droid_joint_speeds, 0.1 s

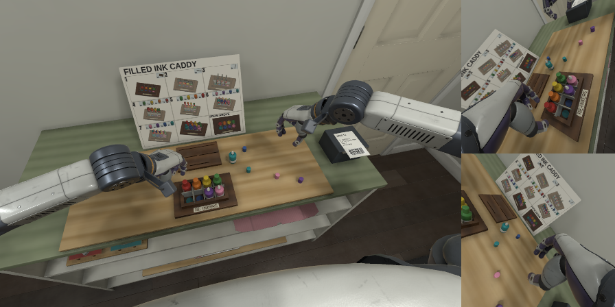R joints 56 74 -67 118 63 -51 24, 503 -286 965, 0 0 -100, 91 42 0, 40, tips 15 19 125, 23 74 125, 6 74 125, -10 40 66, -22 39 59. L joints 57 46 -78 125 41 -64 42, 449 71 927, 0 0 -100, -77 64 0, 26, tips 15 -18 125, 15 -75 125, 6 -43 73, -10 -40 63, -21 -39 58. Torso joints 745. Base. Camera 123 -15 1448, 59 -13 -80, -22 -98 0

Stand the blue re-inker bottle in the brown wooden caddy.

[0.00, -0.01, 0.00, 0.01, -0.02, -0.01, 0.02, 0.59, 0.000, 0.000, 0.000, 0.000, 0.000, 0.000, 0.000, 0.000, 0.000, 0.000, 0.000, 0.000, 0.000, 0.000, 0.000, 0.13, 0.66, -0.07, -0.14, 0.52, 0.60, -0.58, 0.73, 0.000, 0.000, 0.000, 0.000, 0.000, 0.000, 0.003, -0.002, 0.010, 0.000, 0.001, 0.012, 0.000, -0.001, 0.014, 0.002, 0.000, 0.000, 0.00]
